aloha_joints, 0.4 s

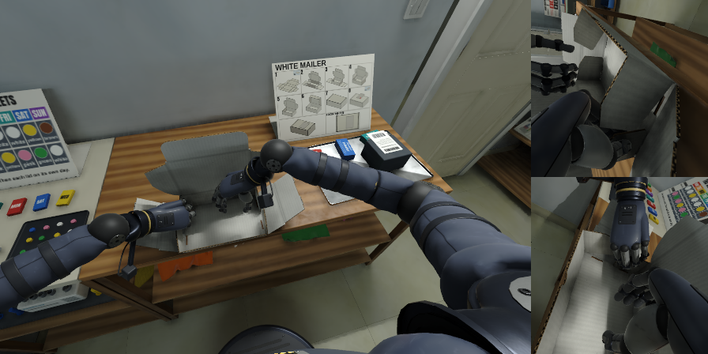R joints 49 33 -63 105 66 -64 -13, 470 -22 97, 0 1 -100, 29 96 0, 44, tips 16 21 124, 21 79 126, 4 82 125, -13 86 122, -27 89 109. L joints 46 54 -77 107 58 -26 -55, 517 138 39, 64 -3 -77, 9 99 4, 0, tips 15 -40 124, 21 -52 126, 4 -52 124, -13 -50 122, -27 -48 109. Torso joints 728. Base. Head -14 50. Camera 124 -19 636, 62 -16 -77, -24 -97 0
[0.806, 0.934, -1.336, 1.871, 1.005, -0.454, -0.954, 0.00, 0.015, -0.040, 0.124, 0.021, -0.052, 0.126, 0.004, -0.052, 0.124, -0.013, -0.050, 0.122, -0.027, -0.048, 0.109, 0.856, 0.569, -1.093, 1.836, 1.152, -1.114, -0.223, 0.46, 0.016, 0.021, 0.124, 0.021, 0.079, 0.126, 0.004, 0.082, 0.125, -0.013, 0.086, 0.122, -0.027, 0.089, 0.109, 0.728, 0.000, 0.000, 0.000, -0.246, 0.873]

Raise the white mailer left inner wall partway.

[0.803, 0.930, -1.338, 1.859, 1.004, -0.449, -0.958, 0.00, 0.017, -0.068, 0.111, 0.019, -0.031, 0.116, 0.005, -0.047, 0.121, -0.012, -0.043, 0.118, -0.027, -0.048, 0.109, 0.846, 0.542, -1.096, 1.945, 0.936, -1.250, 0.204, 0.77, 0.015, -0.001, 0.124, 0.021, 0.095, 0.125, 0.004, 0.094, 0.125, -0.013, 0.096, 0.122, -0.028, 0.096, 0.106, 0.728, 0.000, 0.000, 0.000, -0.245, 0.873]
